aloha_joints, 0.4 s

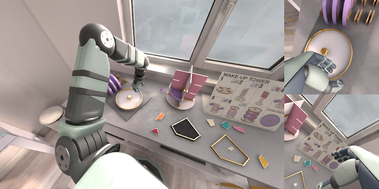R joints 162 44 57 104 77 -22 -34, 463 -248 388, 0 0 -100, 100 0 0, 81, tips 13 -10 103, 18 89 104, 3 90 105, -11 90 102. L joints 137 20 10 96 38 -34 121, 518 337 119, 52 -15 -84, 71 -47 52, 30, tips 12 -18 104, 17 -61 105, 3 -61 105, -11 -61 102. Torso joints 673. Base. Head 34 50. Camera 117 43 622, 53 36 -77, 56 -83 0
[2.393, 0.349, 0.167, 1.680, 0.665, -0.601, 2.117, 0.37, 0.012, -0.018, 0.104, 0.017, -0.061, 0.105, 0.003, -0.061, 0.105, -0.011, -0.061, 0.102, 2.825, 0.763, 0.999, 1.823, 1.340, -0.380, -0.590, 1.00, 0.013, -0.010, 0.103, 0.018, 0.089, 0.104, 0.003, 0.090, 0.105, -0.011, 0.090, 0.102, 0.673, 0.000, 0.000, 0.000, 0.598, 0.872]

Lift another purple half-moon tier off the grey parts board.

[2.233, 0.161, -0.050, 1.478, 0.877, -0.839, 2.029, 0.37, 0.013, -0.018, 0.104, 0.018, -0.061, 0.105, 0.003, -0.061, 0.105, -0.011, -0.061, 0.102, 2.826, 0.763, 0.999, 1.824, 1.341, -0.381, -0.590, 1.00, 0.013, -0.010, 0.103, 0.018, 0.089, 0.104, 0.003, 0.090, 0.105, -0.011, 0.090, 0.102, 0.673, 0.000, 0.000, 0.000, 0.598, 0.872]
